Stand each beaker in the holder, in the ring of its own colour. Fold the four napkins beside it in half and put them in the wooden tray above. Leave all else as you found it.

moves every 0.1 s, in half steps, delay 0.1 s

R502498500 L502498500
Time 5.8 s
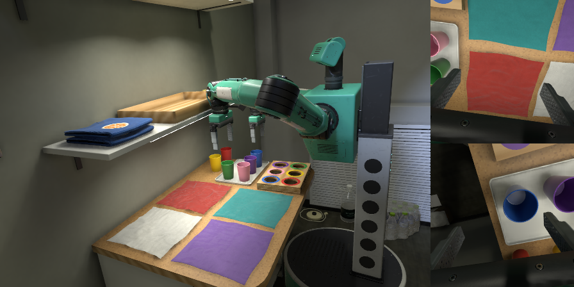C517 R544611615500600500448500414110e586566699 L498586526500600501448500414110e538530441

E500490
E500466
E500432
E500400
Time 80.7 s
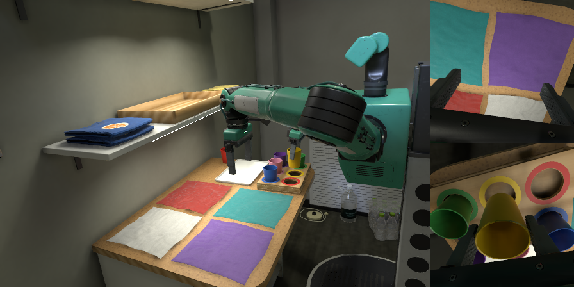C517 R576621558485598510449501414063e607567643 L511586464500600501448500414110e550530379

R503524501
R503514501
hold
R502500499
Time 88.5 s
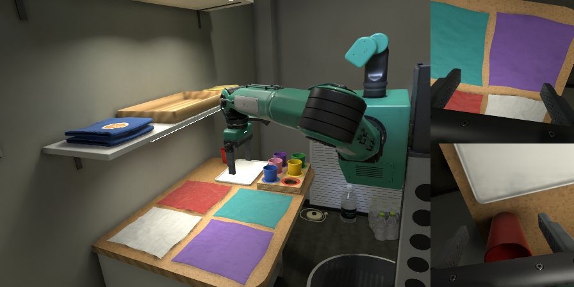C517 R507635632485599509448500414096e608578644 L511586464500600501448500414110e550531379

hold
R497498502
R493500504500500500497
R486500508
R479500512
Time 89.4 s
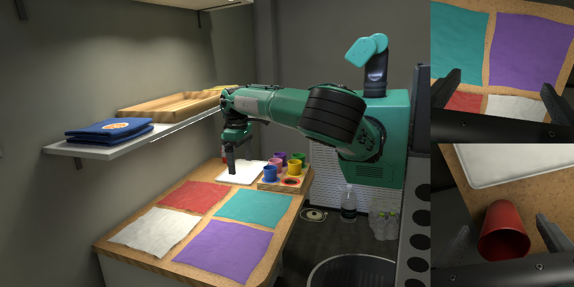C517 R501635636485599508449499414086e603578640 L511586464500600501448500414110e550531379

R497498502
R501498502
hold
hold
R503498501501500502497
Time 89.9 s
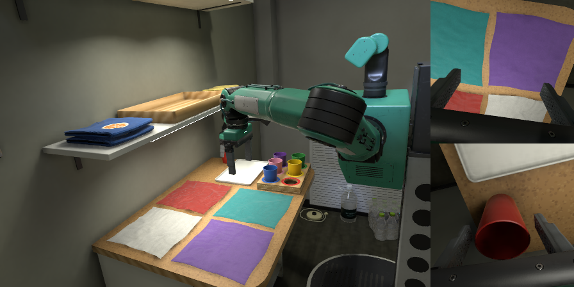C517 R500635636485599508449500414086e602578639 L511586464500600501448500414110e550531379

hold
hold
R502498499500502500497
hold
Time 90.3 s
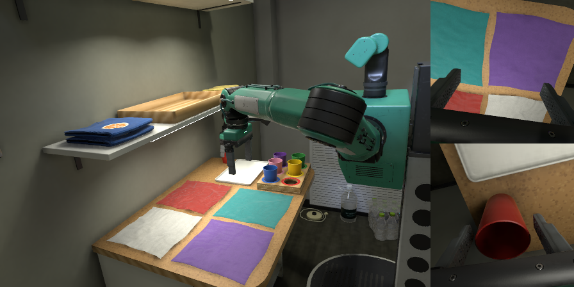C517 R500635636485598509449500414080e602578639 L511586464500600501448500414110e550531379

R503498501500500500497
hold
R503498501500500500497
hold
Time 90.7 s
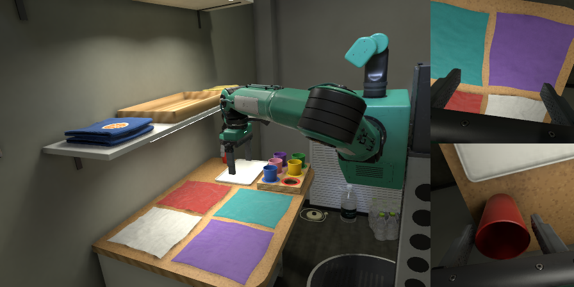C517 R500635636485598509449500414074e602578639 L511586464500600501448500414110e550531379

R502498499500500500497
R503498501
R503498501500500500497
hold
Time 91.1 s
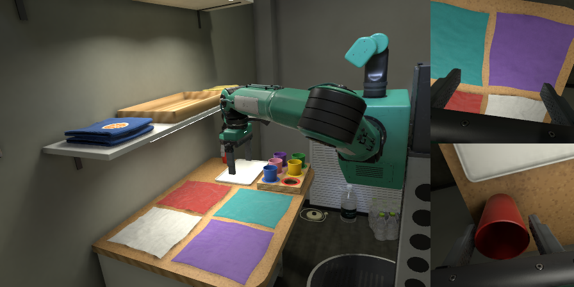C517 R500635636485598509448500414068e602578639 L511586464500600501448500414110e550531379

R503498501498500501497
hold
R503498501500500500497
hold
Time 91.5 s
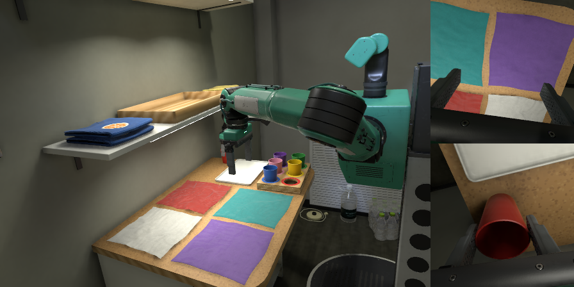C517 R500635636485598509448500414063e602578639 L511586464500600501448500414110e550531379

R502498499500500500497
hold
hold
R503498501500500500497
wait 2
R503494501
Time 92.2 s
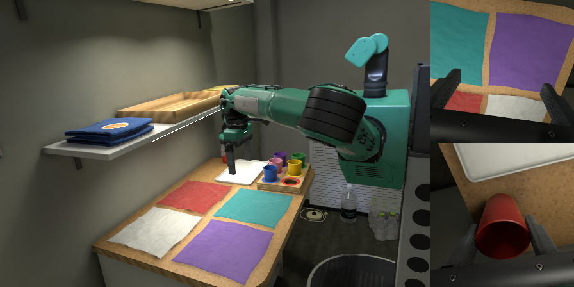C517 R500635636485599509448500414062e602578639 L511586464500600501448500414110e550531379

R504488500
R506478499
R507472496
R515470486501500502500
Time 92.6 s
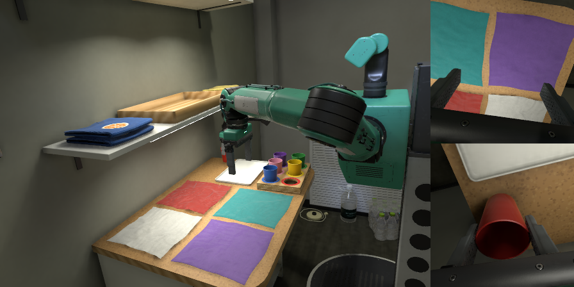C517 R500631635485598509448500414062e602576640 L511586464500600501448500414110e550531379

R524472474
R534482459
R538490447e514490512
R543494439
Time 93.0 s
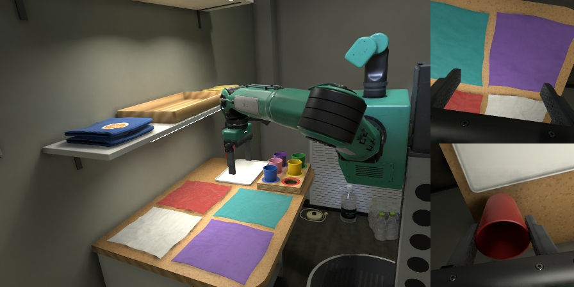C517 R506628627485598509448500414062e607574643 L511586464500600501448500414110e550531379

R545494438
R546496437
R545496438
R545496438
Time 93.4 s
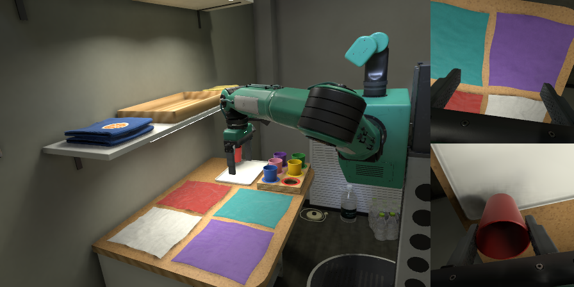C517 R516627612484598509448500414062e611573646 L511586464500600501448500414110e550530379

R545496438
R545496438
R546496437
R545494438
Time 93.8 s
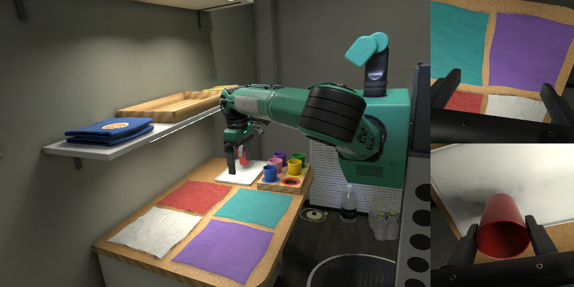C517 R524627601484598509448500414062e612573647 L511586464500600501448500414110e550530379

R543492439
R538482447
R535470453
R529456462
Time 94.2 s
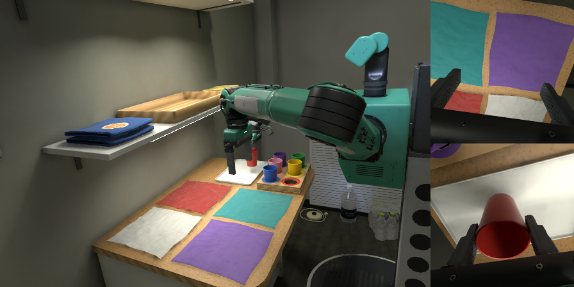C517 R532623589484598509448500414062e611571646 L511586464500600501448500414110e550530379

R524446469
R520438474
R520438474
R523446468502498499500
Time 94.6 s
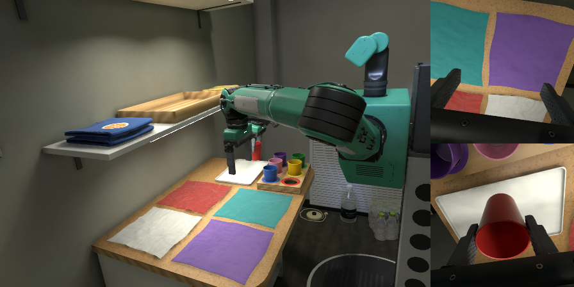C517 R536611583484598509448500414062e610565645 L511586464500600501448500414110e550530379

R529458462
R535472453
R540484446
R541492440e477488481
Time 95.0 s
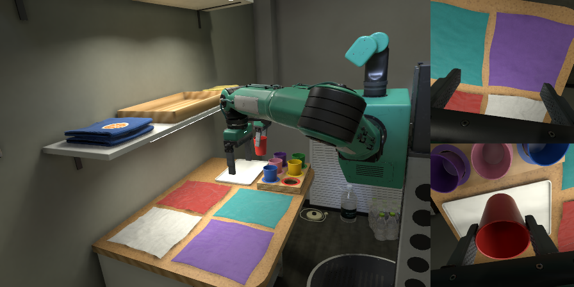C517 R543605573485598510449500414062e607561642 L511586464500600501448500414110e550530379

R542498438e477486481
R544500437
R545500438
R544498437
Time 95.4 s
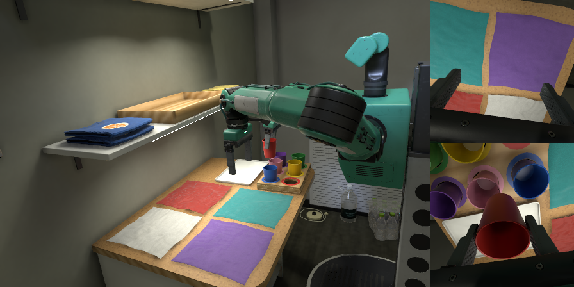C517 R552605559485598510449500414062e601559638 L511586464500600501448500414110e550530379

R542498438
R543498439
R543500439
R540506446
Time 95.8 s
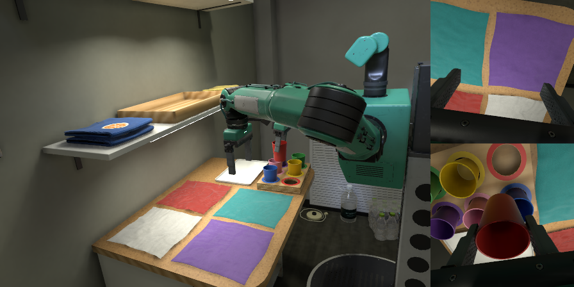C517 R560605546485598510449500414062e594557630 L511586464500600501448500414110e550530379

R534512456
R527520472
R520528483
R513536490
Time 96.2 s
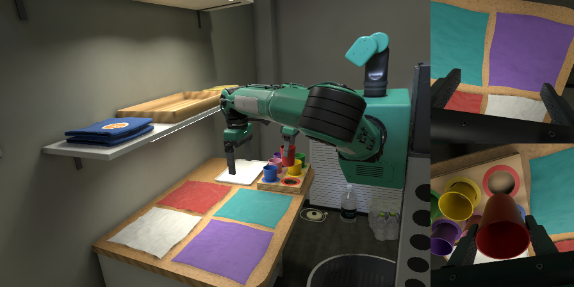C517 R566609539485598510449500414062e589558626 L511586464500600501448500414110e550530379

R509540495
R504542500
R503542501
R503538501
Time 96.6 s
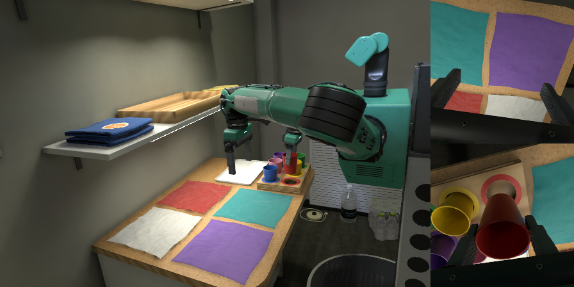C517 R567620538485598509449500414062e588563625 L511586464500600501448500414110e550530379

R503532501
R503522501
R503512501
R503504501
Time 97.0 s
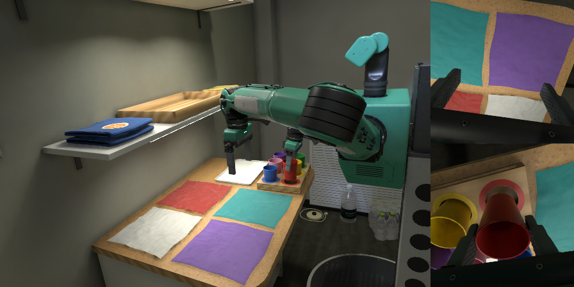C517 R567624538485598509449500414062e588567625 L511586464500600501448500414110e550530379

R503500501
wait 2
R503500501
R503504501
R503508501
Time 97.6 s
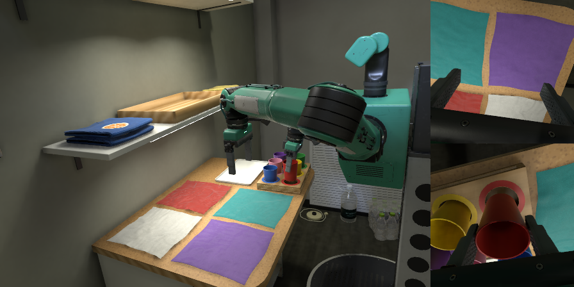C517 R567625538485598509449500414062e588567625 L511586464500600501448500414110e550530379

R503508501
R502508499
R502510499
R502510499
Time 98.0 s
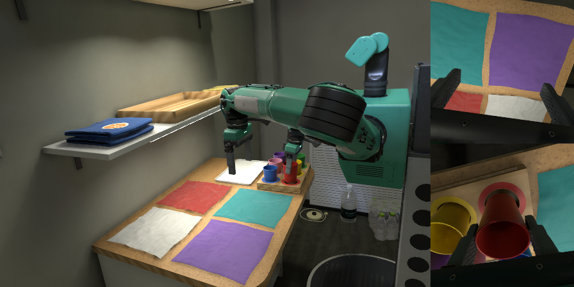C517 R567627538485598509449500414062e588569625 L511586464500600501448500414110e550530379

R503510501
R503510501
R503510501499502498500
R503510501
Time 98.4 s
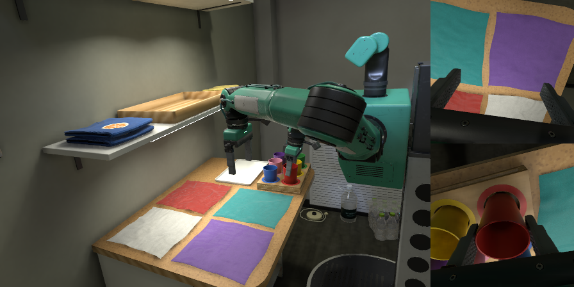C517 R567630538486599509448500414062e588570625 L511586464500600501448500414110e550530379

R503510501
R503510501
R502510499
R500510500
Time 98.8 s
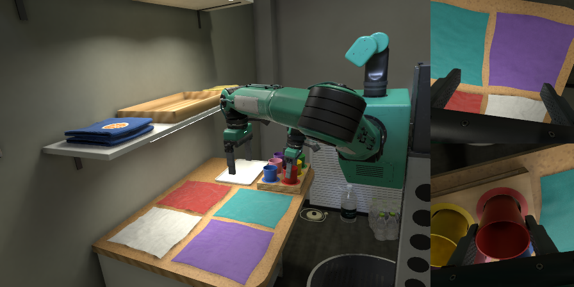C517 R567632538486599509448500414062e587572625 L511586464500600501448500414110e550530379

R503510501
R503510501
R503498501
hold
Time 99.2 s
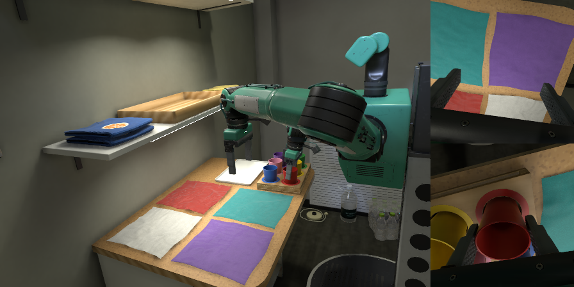C517 R567633538486599509448500414062e587573625 L511586464500600501448500414110e550530379

hold
hold
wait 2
R503498501498500501512
hold
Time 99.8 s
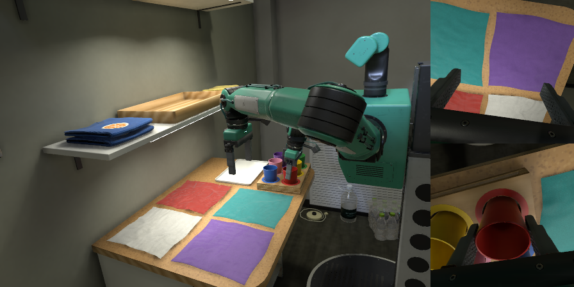C517 R567633538485599509448500414070e588573625 L511586464500600501448500414110e550530379

hold
hold
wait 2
R503494501
R503488501
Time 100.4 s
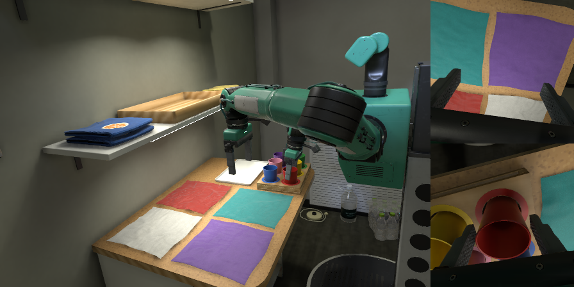C517 R567632538485599508448500414074e588572625 L511586464500600501448500414110e550530379

R503476501
R501466502
R500458500501500502500
R502456499
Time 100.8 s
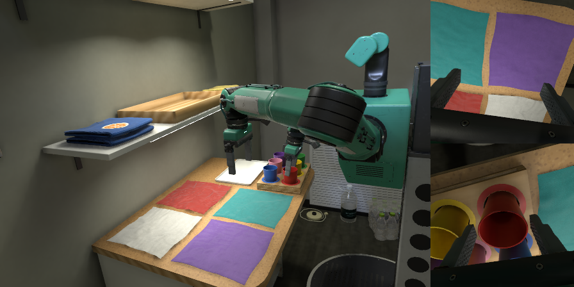C517 R567626538485598509448500414074e588569625 L511586464500600501448500414110e550530379

R500458500500504500500
R498464504499510498496
R494474506498518497500
R491482505496524498500
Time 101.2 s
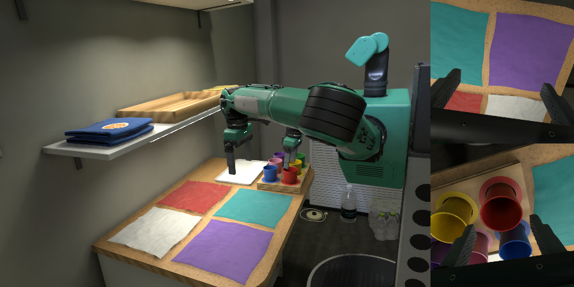C517 R565618538487599509440500420070e588564625 L511586464500600501448500414110e550530379

R490488506496528498497
R490492506496530498500
R488494507493532497497
R488494507493534497500
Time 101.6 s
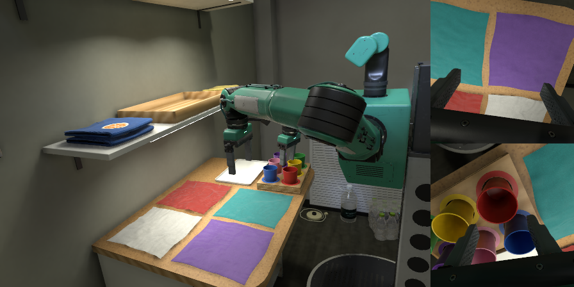C517 R562617540492599507424498435064e589565626 L511586464500600501448500414110e550530379

R488494507495534496496
R487494505495532496500
R489494504493532497497
R489494504495532499500
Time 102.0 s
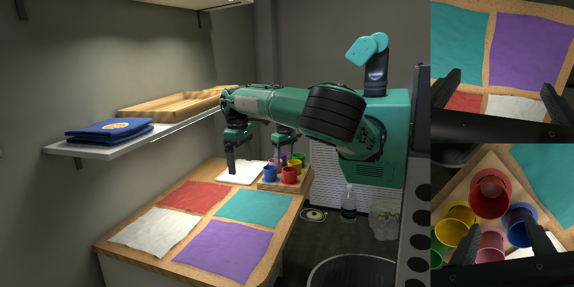C517 R560616541496600505412499453057e590565627 L511586464500600501448500414110e550530379

R487494505495532499497
R487494505495532496500
R490496506495530496497
R491496505496524498496
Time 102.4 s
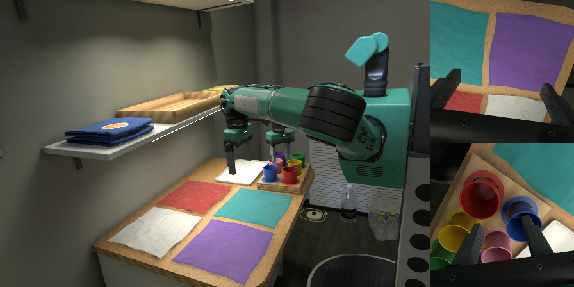C517 R556615542499600502403500477050e590566628 L511586464500600501448500414110e550530379

R495496503497518499500
R498496501497512499500
hold
hold
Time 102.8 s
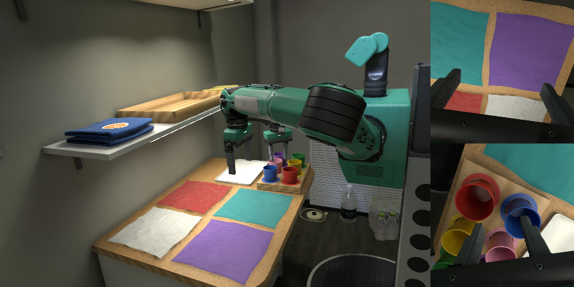C517 R556614542500600500401500484050e591566628 L511586464500600501448500414110e550530379

hold
B500502500
B501509500
B501520500
B502531499
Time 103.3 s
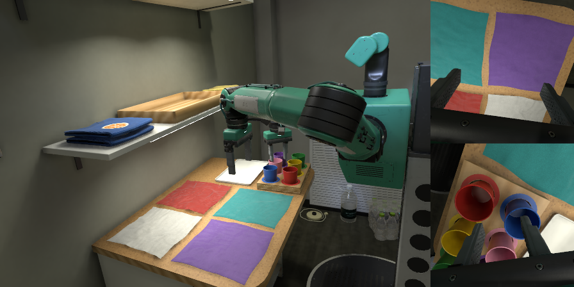C517 R555614541500600500401500484050e588566625 L510585462500600500448500414110e548530376

B502541499
B503550500
B503557500
B503562499
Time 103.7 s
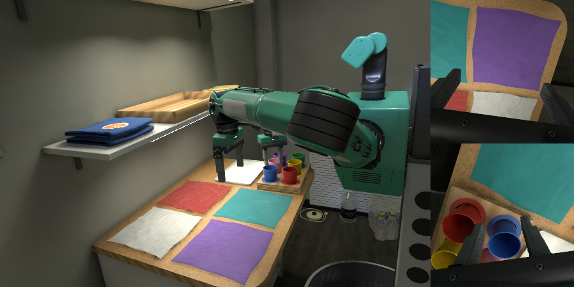C517 R544614525500600500401500484050e577566608 L499586447500600500448500414110e536530359

B503566499
B504567499
B504568499
B504567499
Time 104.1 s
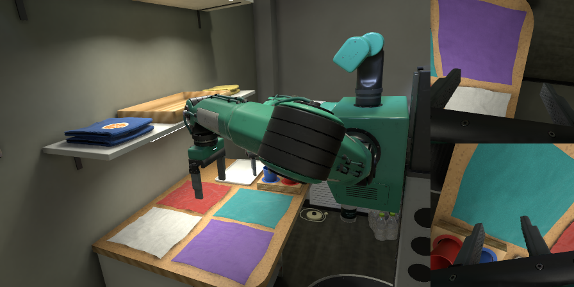C517 R528614502500600500401500485050e562566585 L483586424500600501448501415110e520530336

B503566500
R503498501 B503561500
B503555500
B503546499
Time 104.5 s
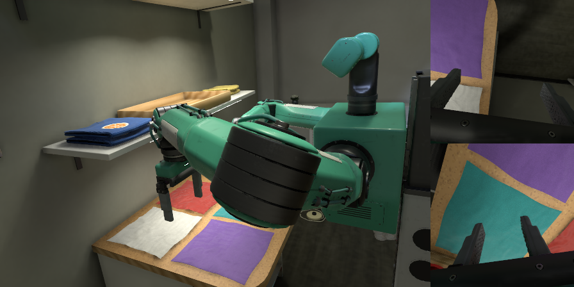C517 R513614479500600501401500485050e547566564 L468586401500600501448501415110e505530315

B502538499
B501528500
B501518500
B501507500
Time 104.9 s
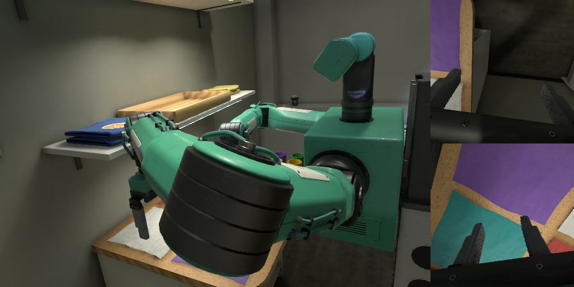C517 R505614467500600500401500485050e540566553 L459586389500600501448501415110e498530304

hold
hold
hold
hold
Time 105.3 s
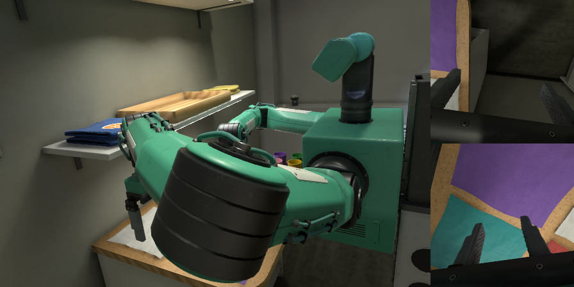C517 R504614467500600500401500485050e540566553 L459585389500600500448500415110e498530304

hold
hold
hold
hold
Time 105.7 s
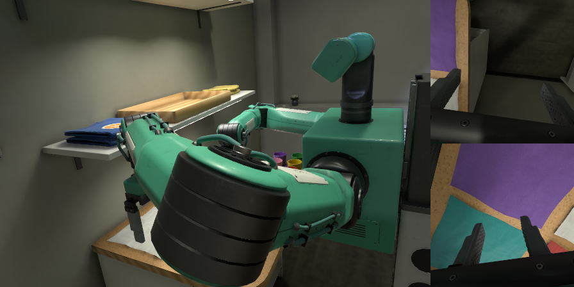C517 R504614467500600500401500485050e540566553 L459586389500600501448500415110e498530304

L502498499
L502500496
L503504493502502499500
L503508489e504514488
